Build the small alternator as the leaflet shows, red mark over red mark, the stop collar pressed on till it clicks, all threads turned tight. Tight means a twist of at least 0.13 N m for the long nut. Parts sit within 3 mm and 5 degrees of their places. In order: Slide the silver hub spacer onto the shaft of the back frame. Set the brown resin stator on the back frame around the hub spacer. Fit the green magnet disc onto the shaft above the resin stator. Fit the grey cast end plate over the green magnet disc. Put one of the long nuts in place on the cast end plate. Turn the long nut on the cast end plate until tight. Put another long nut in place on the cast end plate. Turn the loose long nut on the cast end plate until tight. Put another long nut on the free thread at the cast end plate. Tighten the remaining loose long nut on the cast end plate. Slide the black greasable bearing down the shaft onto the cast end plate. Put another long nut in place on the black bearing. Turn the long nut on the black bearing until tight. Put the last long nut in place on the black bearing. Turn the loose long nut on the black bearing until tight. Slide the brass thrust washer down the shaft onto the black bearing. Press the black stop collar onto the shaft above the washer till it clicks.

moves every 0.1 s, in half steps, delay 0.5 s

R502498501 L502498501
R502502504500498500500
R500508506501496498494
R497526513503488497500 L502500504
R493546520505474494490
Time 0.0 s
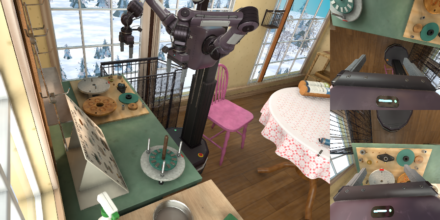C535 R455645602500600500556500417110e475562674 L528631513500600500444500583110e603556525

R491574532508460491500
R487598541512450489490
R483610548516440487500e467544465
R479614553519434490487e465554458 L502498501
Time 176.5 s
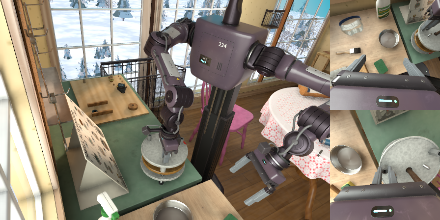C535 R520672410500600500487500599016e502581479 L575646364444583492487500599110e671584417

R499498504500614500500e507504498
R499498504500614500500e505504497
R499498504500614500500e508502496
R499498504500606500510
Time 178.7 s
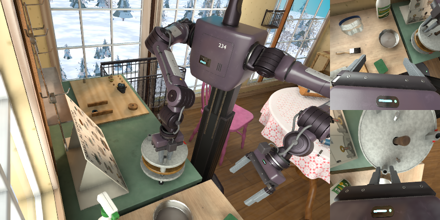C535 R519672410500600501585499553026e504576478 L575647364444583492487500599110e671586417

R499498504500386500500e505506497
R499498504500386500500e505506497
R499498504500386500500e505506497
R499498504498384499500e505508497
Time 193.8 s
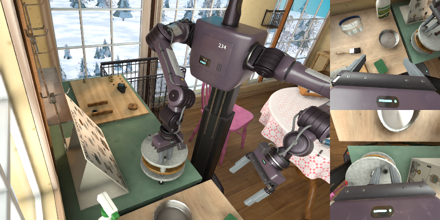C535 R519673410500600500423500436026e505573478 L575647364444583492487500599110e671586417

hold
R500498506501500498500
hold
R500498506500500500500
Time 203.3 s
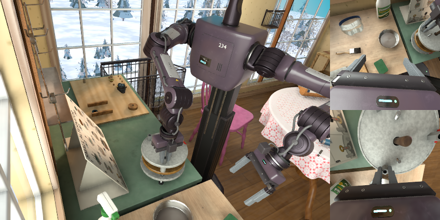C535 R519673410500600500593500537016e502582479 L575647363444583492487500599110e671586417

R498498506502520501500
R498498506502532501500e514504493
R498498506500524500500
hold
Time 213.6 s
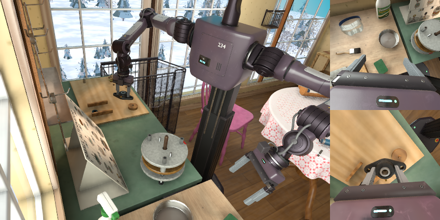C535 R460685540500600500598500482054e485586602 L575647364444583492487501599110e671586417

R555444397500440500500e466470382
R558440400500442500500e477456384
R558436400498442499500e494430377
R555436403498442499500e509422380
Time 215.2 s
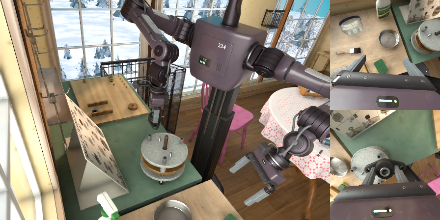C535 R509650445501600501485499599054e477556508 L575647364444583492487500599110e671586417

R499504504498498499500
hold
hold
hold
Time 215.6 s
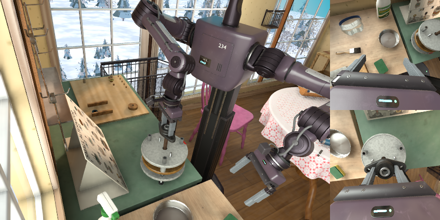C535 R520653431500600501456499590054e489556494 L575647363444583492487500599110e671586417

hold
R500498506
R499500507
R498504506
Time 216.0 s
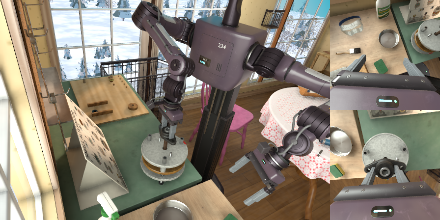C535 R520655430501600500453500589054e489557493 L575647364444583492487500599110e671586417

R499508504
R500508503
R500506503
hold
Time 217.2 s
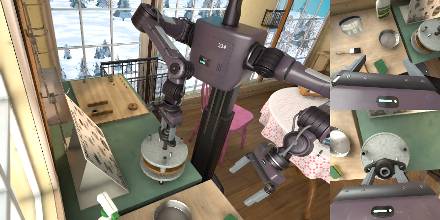C535 R520658430500600500454500589054e489559492 L575647364444583492487500599110e671586417

R500534503
R500536503
R500530503
R500522503
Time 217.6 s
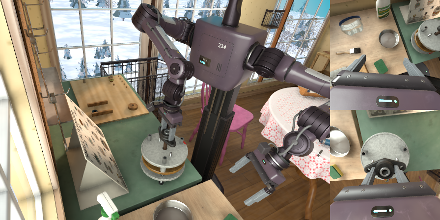C535 R520658430500600500454500589054e489559492 L575647364444583492487500599110e671586417

R500514503
R500506503
hold
R500498503
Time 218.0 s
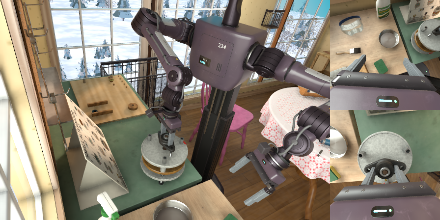C535 R520665430500600500454500589054e489564491 L575647364444583492487500599110e671586417

hold
hold
hold
R500500503498502499500
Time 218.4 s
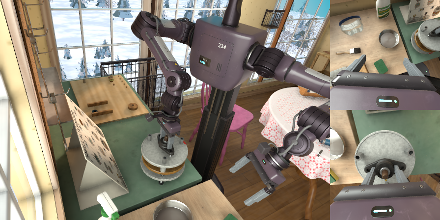C535 R520669430500600500454500589054e489566490 L575647364444583492487500599110e671586417

R500506503
R500512503
R500516503
R500512503
R500504503
hold
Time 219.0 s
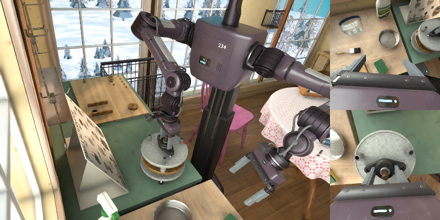C535 R520670430501600500454501589054e488566490 L575647364444583492487500599110e671586417

hold
R500500503498500499510
hold
hold
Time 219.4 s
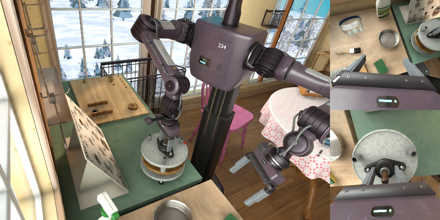C535 R520673430501600500454500589054e489569489 L575647364444583492487500599110e671586417

hold
hold
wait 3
R502496504
R502490504
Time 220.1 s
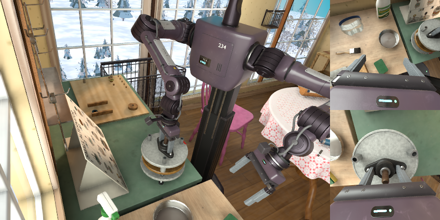C535 R520673430501600500454500589064e489569489 L575647364444583492487500599110e671586417

R500474503
R500458503
R497440503
R498434506e504460511
R490442515
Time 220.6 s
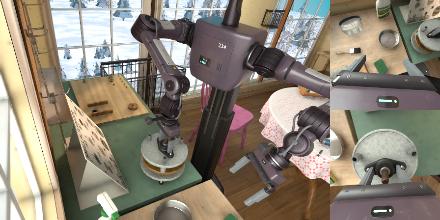C535 R521673430501600500454501589064e488569489 L575647364444583492487500599110e671586417

R482456527
R467474545
R450492565500498500496
R438508586
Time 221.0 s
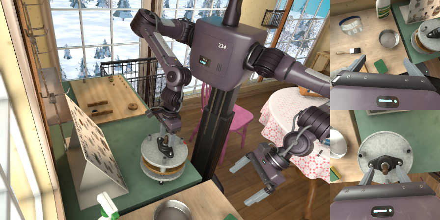C535 R520663430501600499454501589064e488564491 L575647364444583492487500599110e671586417

R432516600500498500494e446500580
R432524605e451500587
R437530606502500501496e457508589
R438534608502498501500e461514593
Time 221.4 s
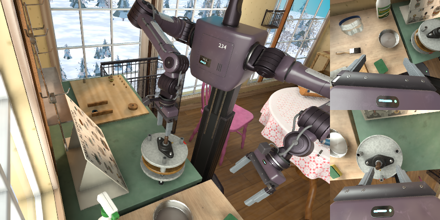C535 R515655437501600499454501589064e483557498 L575647363444583493487500599110e671586417

R437534606e466516602
R437534606e470536610
R436536608500498500496e475556623
R436536608e488564626
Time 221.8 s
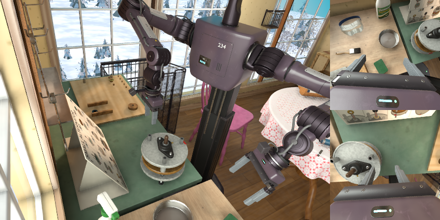C535 R500659459501600499453501588056e471557517 L575647364444583492487500599110e671586417

R436536608e505560622
R436536608e520558619
R437534606502498501496e531554615
R438532608e542548608
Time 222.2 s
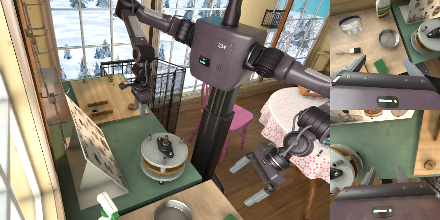C535 R486667481501600499452501588052e463562540 L575647364444583493487500599110e671586417

R440532609
R443528611
R448522615502498501496
R453516618
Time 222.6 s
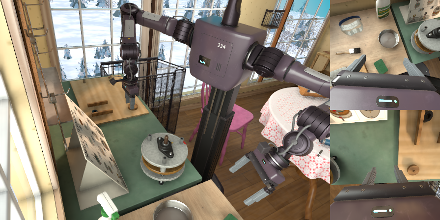C535 R472675505501600499451501587048e464575569 L575647364444583492487500599110e671586417

R458512619499498502500
R461508621499498502500
R461508621500498500496
R461508621502498501500
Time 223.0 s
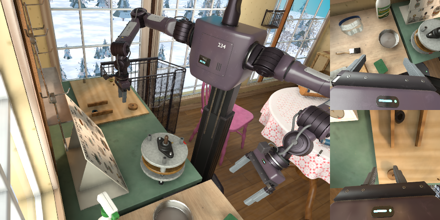C535 R459682529501600499450501587044e476584592 L575647364444583492487500599110e671586417

R459508620502498501497e534502521
R461508621e527504515
R461508621500498500500e516500509
R461508621e502498501
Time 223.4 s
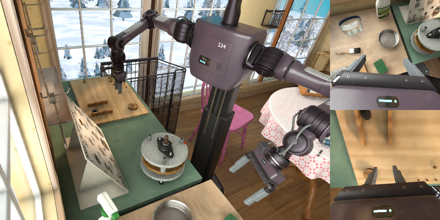C535 R449685555500600499449501586040e491588607 L575647364444583492487500599110e671586417

R461508621502498501496e488496495
R461508621e481494489
R464508621502498501500e470496483
R468508616
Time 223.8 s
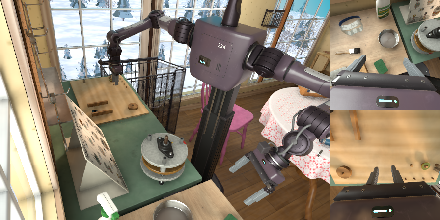C535 R440687582501600499448501585037e500589613 L575647364444583492487500599110e671586417

R474508609502498501497
R482504590
R487500568
R492498540
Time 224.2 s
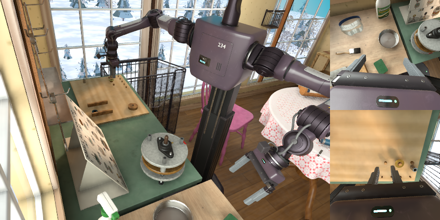C535 R431689609501600499447501585033e498588612 L575647364444583492487500599110e671585417

R497498519
hold
R503498503
hold
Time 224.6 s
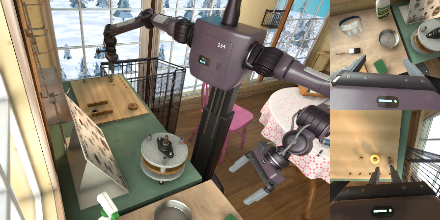C535 R426691630500600499446501584030e489587606 L574647364444583492487501599110e671586417

hold
hold
hold
R504500498
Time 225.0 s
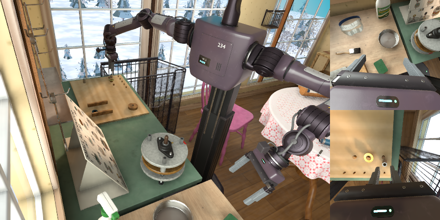C535 R425690634500600500446500584030e485587602 L575647364444583492487501599110e671586417

R505500497
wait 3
R503504500e495490496
R503512500
R504526498
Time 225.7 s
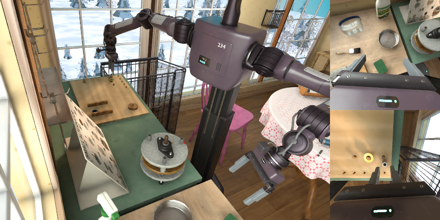C535 R425691634500600500446500584030e486587603 L575647364444583492487501599110e671586417

R500540497
R501542498
R503536500
R504522501
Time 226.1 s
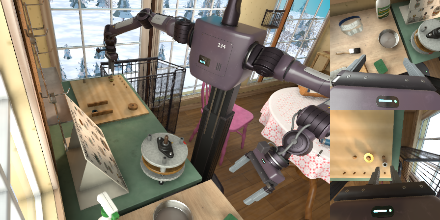C535 R425691634500600500446500584030e485586603 L575647364444583492487501599110e671586417

R504510501
R503504500
R503500500
hold
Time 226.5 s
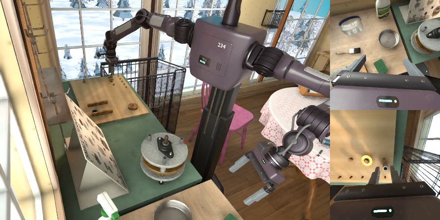C535 R425699633500600500446501584030e482587599 L575647364444583492487501599110e671586417

hold
hold
hold
R503498500500500500470
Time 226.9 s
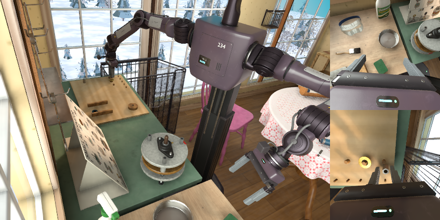C535 R425703633500600500446500584030e480588597 L575647364444583492487501599110e671586417

hold
hold
hold
hold
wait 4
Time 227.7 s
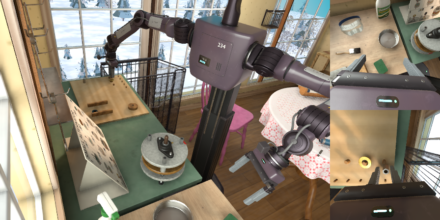C535 R425703633500600500446500584026e480588597 L575647364444583492487501599110e671586417

hold
R503494500
R502488501
R502474501
R503458500e516480519
R506442492500496500500e523476525
R508430481500492500500e533472533
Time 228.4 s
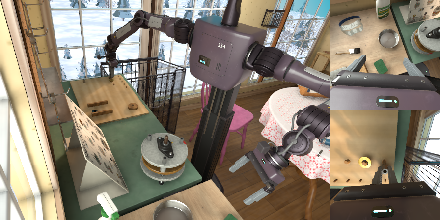C535 R425703633500600500446500584016e480588597 L575647364444583492487501599110e671586417

R511438452497482500500
R516456428498472499500
R521474403500464500500
R527488387500456500500
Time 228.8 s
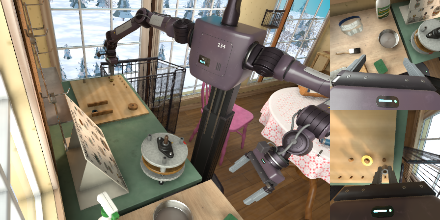C535 R425697633500600500445500584016e482586600 L574647364444583492487501599110e671586417

R534494379500452500500
R539496379498452499500
R542498379498450499500e509498505
R544500380498450499500e502504501
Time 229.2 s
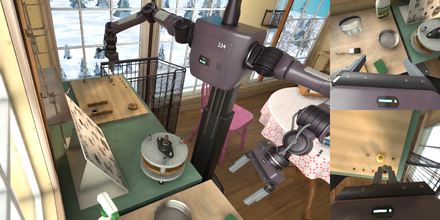C535 R428685621500600500432500574016e491579607 L575647364444583492487501599110e671586417

R542498379499450502500e488506493
R541498380500450500500e478508489
R542500379498450499500e466514479
R542500379498450499500e459518474
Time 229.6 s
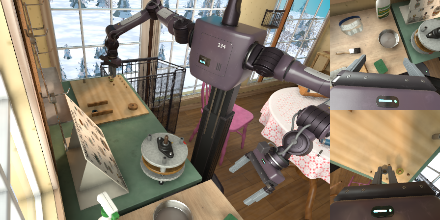C535 R435684595500600500410500545016e496575610 L575647364444583492487500599110e671586417

R544500383500452500500
R541496380500452500500
R547496382498450499500
R551490383498450499500
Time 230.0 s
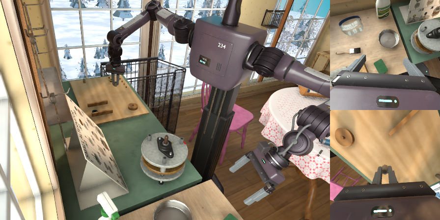C535 R444684568500600500400500507016e494576609 L575646364444583492487500599110e671586417

R554484389500452500500
R559480393500452500500
R563476394500450500500e446524418
R566472393500452500500
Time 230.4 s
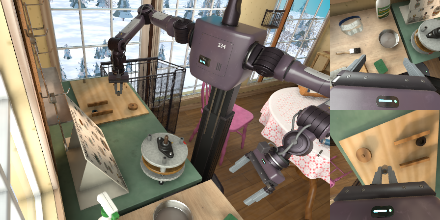C535 R453684541500600500405500470016e484581602 L575647364444583492487500599110e671586417

R566470393498452499500e452508392
R568474395498452499500e458490379
R568472395500452500500e465464361
R566472396500452500500e479444357 Le498496496
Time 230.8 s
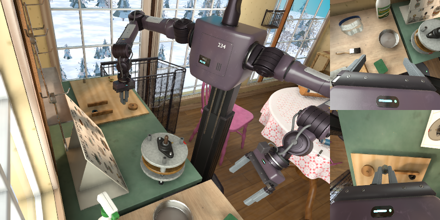C535 R465680517500600500423500437016e473588588 L575647364444583492487500599110e671586417

R566470396498450499500e499428355
R568470398498450499500e517420358
R566472399497452500500e533434368
R568472400500452500500e543464374
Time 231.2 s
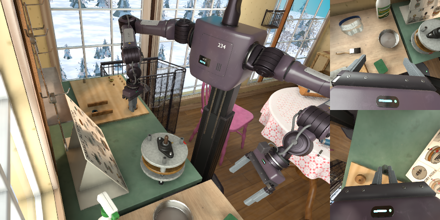C535 R480675493501600500451500413016e463589565 L575647364444583492487500599110e671586417

R570474405500454500500e551470386
R567478410498456499500e559464398
R558488428498462499500e554476420
R546498445498472499500
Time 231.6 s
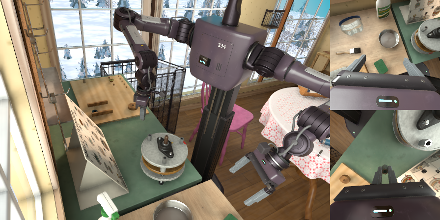C535 R494668469501600500487500401016e462574534 L575647364444583492487500599110e671586417

R530508468497482500500
R514512486497490500500
R504510498
R502504501
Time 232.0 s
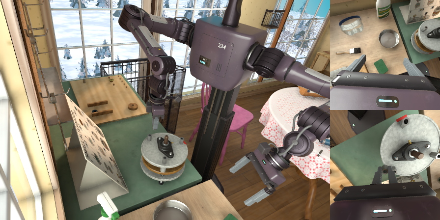C535 R509663448500600501521500402016e473565509 L575647363444583492487500599110e671586417

R500500503
hold
hold
hold
